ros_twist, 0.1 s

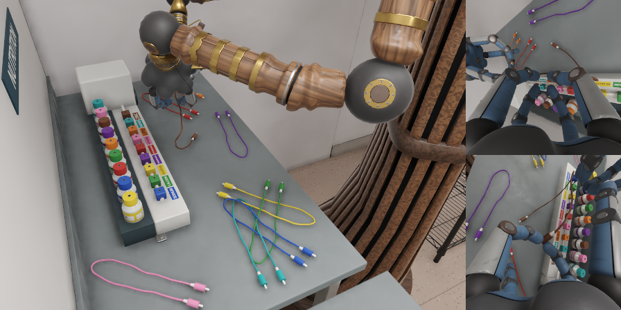R 630 47 1036, -18 65 -74, 96 27 0, 7, tips 0 -14 161, 130 -1 171, 0 13 160, -126 0 173. L 579 199 1082, 21 -55 -81, -87 28 -41, 28, tips 0 24 179, 24 0 179, 0 -24 179, -24 0 179. Base. Camera 219 988 1562, 19 -75 -63, -97 -24 1

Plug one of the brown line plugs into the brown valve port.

right_twist: {linear: {x: 0.021, y: 0.064, z: -0.008}, angular: {x: 0.23, y: 0.06, z: -0.07}}
right_gripper: {position: 0.000}
right_thumb: {thumb_x: 0.000, thumb_y: 0.000, thumb_z: 0.000}
right_index: {index_x: 0.000, index_y: 0.000, index_z: 0.000}
right_middle: {middle_x: 0.000, middle_y: 0.000, middle_z: 0.000}
right_ring: {ring_x: 0.000, ring_y: 0.000, ring_z: 0.000}
left_twist: {linear: {x: 0.116, y: -0.161, z: -0.052}, angular: {x: -0.09, y: -0.05, z: -0.04}}
left_gripper: {position: 0.028}
left_thumb: {thumb_x: 0.000, thumb_y: 0.000, thumb_z: 0.000}
left_index: {index_x: 0.000, index_y: 0.000, index_z: 0.000}
left_middle: {middle_x: 0.000, middle_y: 0.000, middle_z: 0.000}
left_ring: {ring_x: 0.000, ring_y: 0.000, ring_z: 0.000}
cmd_vel: {linear: {x: 0.000, y: 0.000}, angular: {z: 0.00}}
